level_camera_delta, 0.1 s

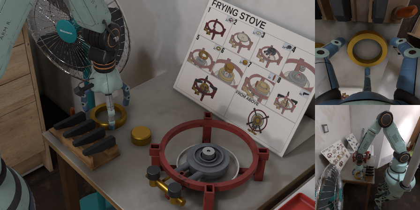R -148 883 1124, -1 100 0, -24 0 97, 115, tips 0 -65 146, 57 33 147, -57 32 147. Base. Camera 909, 0 61 79, 100 1 0

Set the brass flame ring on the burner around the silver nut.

R501511500500500500501t500500500i500500500m500500500
